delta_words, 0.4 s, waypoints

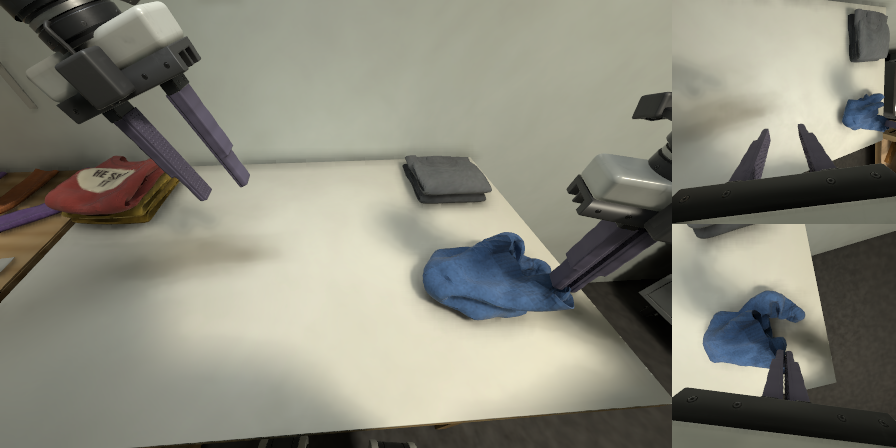R 312 290 180, 0 100 0, 94 0 -34, 4. L -153 195 267, 34 94 2, 94 -34 6, 50. Base. Head 3 46. Camera 376, 0 72 70, 100 0 0

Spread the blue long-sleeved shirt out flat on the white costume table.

R up 17 near 3 tipaway 0 open 2 L right 0 B500500500
